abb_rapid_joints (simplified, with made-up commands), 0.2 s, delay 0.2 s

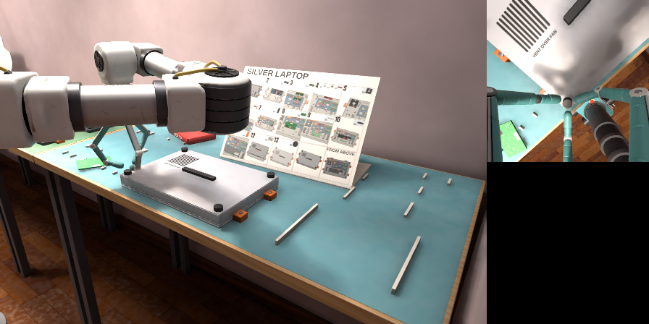R joints 93 44 -81 120 -89 97 63, 413 -102 34, 0 0 -100, -98 -21 0, 27, tips 0 -20 168, 17 10 167, -17 10 167. Torso joints 262. Base. Camera -113 -816 418, 76 52 -39, 56 -83 -1
MoveAbsJ [93.1,44.3,-81.5,119.6,-89.4,96.7,63.2], v10, fine, tool0;
g_MoveTo 26.6;
Set_thumb [0.0,-20.0,167.6];
Set_index [17.0,9.7,167.2];
Set_middle [-16.9,9.9,167.1];
Set_torso [262.1];
Set_base [0.0,0.0,0.0];

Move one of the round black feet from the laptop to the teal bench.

MoveAbsJ [92.6,43.2,-81.8,119.3,-90.1,96.4,63.9], v30, fine, tool0;
Set_thumb [0.0,-20.1,167.7];
Set_index [16.8,9.6,168.0];
Set_middle [-17.7,9.8,168.0];
Set_base [0.0,0.2,0.0];
